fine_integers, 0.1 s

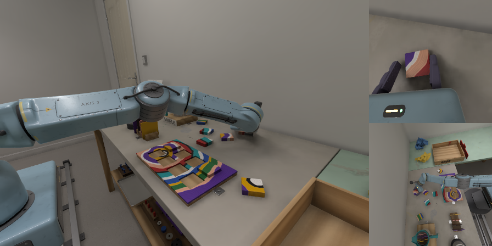R 891 -115 19, 75 36 -55, 43 -90 0, 65. Camera 252 -495 302, 56 77 -32, 79 -60 -6
89125,-11500,1902,-25322,-5807,-13644,6513

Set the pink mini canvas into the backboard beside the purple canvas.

89131,-11502,1940,-25372,-5794,-13526,4513
